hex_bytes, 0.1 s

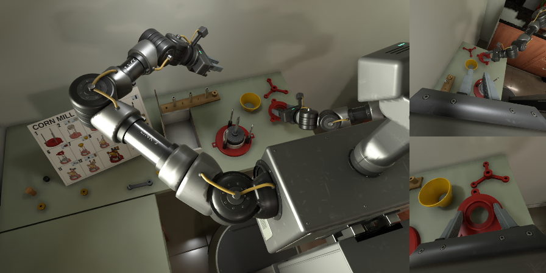R 390 1068 768, -26 65 71, 94 0 34, 70. L 60 723 705, 69 64 33, 43 0 -90, 23. Base. Camera 1128, 2 87 50, 100 -2 0

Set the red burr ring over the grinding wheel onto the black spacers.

8AE74F76A8E67FF73C79B800800800800800800CAF800800800
